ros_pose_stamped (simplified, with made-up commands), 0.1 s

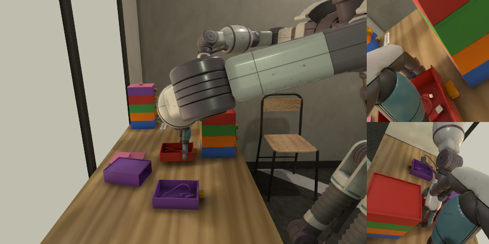R 470 -420 303, -2 0 -100, 34 94 0, 119, tips 21 -19 149, 30 135 151, 6 135 152. L 574 -262 50, 0 0 -100, -1 100 0, 111, tips 22 12 152, 29 -120 155, 6 -118 155. Base. Camera 540 757 509, 3 -95 -31, -100 -3 -3
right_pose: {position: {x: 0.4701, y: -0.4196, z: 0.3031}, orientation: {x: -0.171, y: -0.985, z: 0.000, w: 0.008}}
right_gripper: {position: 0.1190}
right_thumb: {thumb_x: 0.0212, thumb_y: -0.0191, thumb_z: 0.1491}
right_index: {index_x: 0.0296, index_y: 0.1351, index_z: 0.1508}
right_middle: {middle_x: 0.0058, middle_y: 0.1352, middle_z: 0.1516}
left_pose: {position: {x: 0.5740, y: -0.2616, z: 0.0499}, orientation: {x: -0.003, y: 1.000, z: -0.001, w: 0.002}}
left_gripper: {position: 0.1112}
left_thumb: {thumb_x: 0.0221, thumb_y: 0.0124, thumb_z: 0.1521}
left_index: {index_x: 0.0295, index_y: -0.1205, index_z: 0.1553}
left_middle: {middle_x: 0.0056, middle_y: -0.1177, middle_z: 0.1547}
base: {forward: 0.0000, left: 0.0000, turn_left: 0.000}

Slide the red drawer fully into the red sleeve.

right_pose: {position: {x: 0.4698, y: -0.4194, z: 0.3030}, orientation: {x: -0.171, y: -0.985, z: 0.000, w: 0.008}}
right_thumb: {thumb_x: 0.0210, thumb_y: -0.0191, thumb_z: 0.1491}
left_pose: {position: {x: 0.5725, y: -0.2541, z: 0.0908}, orientation: {x: -0.002, y: 1.000, z: -0.002, w: 0.000}}
left_gripper: {position: 0.0964}
left_thumb: {thumb_x: 0.0210, thumb_y: -0.0079, thumb_z: 0.1561}
left_index: {index_x: 0.0295, index_y: -0.1144, index_z: 0.1566}
left_middle: {middle_x: 0.0063, middle_y: -0.1013, middle_z: 0.1535}
